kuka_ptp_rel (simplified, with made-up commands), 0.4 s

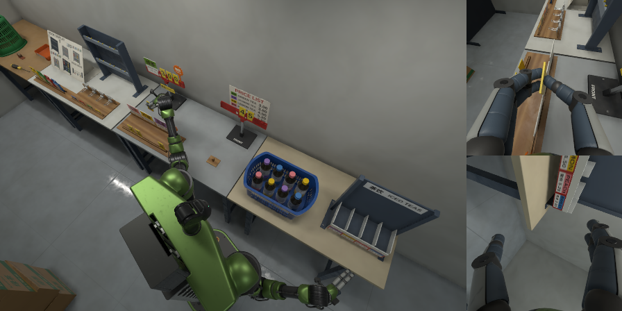R joints 50 7 134 6 -109 -48, 465 -536 109, 90 -20 -39, 44 30 85, 126, tips 0 -75 146, 12 74 147, -12 74 147. L joints 67 49 89 -7 -78 116, 268 930 250, -44 69 -58, 87 48 -9, 0, tips 0 6 145, 12 -9 146, -12 -8 146. Torso joints 366. Base. Camera 4 -285 1442, 32 41 -86, 78 -62 -1

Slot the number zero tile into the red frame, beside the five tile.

R: PTP_REL {A1 0.00, A2 -0.02, A3 0.06, A4 0.00, A5 -0.02, A6 0.00}
L: PTP_REL {A1 -9.21, A2 -1.55, A3 7.83, A4 -7.86, A5 -8.00, A6 4.57}
L: GRIP(0.5)
